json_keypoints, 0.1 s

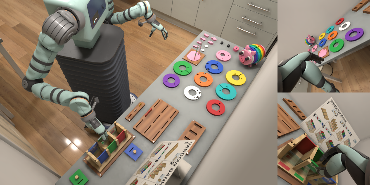R 243 -501 124, 3 -11 -99, 86 -50 8, 16, tips 13 25 104, 18 54 105, 4 53 106. L 341 216 139, 0 0 -100, -100 0 0, 81, tips 13 10 103, 18 -89 104, 3 -90 105. Base. Camera 535 -814 1023, -18 54 -82, 96 28 -3
{"right": {"points": [239.5, -487.6, 243.1, 226.9, -491.6, 122.4, 258.2, -509.9, 125.3], "thumb": [12.9, 24.8, 104.2], "index": [18.1, 54.1, 105.5], "middle": [3.8, 53.3, 105.7]}, "left": {"points": [341.0, 215.8, 259.3, 290.6, 215.8, 139.3, 391.2, 215.8, 139.2], "thumb": [12.7, 10.3, 103.3], "index": [17.8, -89.0, 104.3], "middle": [3.4, -89.5, 105.2]}, "base": [0.0, 0.0, 0.000]}

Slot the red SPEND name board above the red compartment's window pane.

{"right": {"points": [249.1, -475.7, 268.7, 236.2, -479.0, 148.1, 267.3, -496.8, 150.6], "thumb": [13.0, 24.4, 104.3], "index": [18.1, 53.2, 105.5], "middle": [3.9, 52.8, 105.7]}, "left": {"points": [341.0, 215.8, 259.3, 290.5, 215.8, 139.4, 391.1, 215.8, 139.2]}}
